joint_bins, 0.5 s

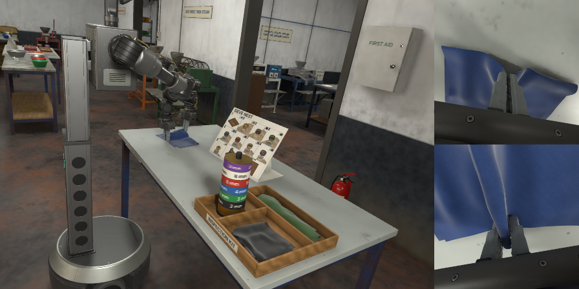R joints 63 -17 -107 66 -69 -26 157, 400 113 16, 10 3 -99, 29 -96 0, 12. L joints 73 16 -102 69 -71 -4 -17, 535 154 58, -10 -4 -99, 33 -94 0, 4. Torso joints 858. Base. Camera -228 -1581 654, 47 81 -34, 88 -46 12

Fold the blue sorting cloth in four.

132 129 132 136 121 127 134 14 129 127 126 128 128 129 120 0 128 128 128 128
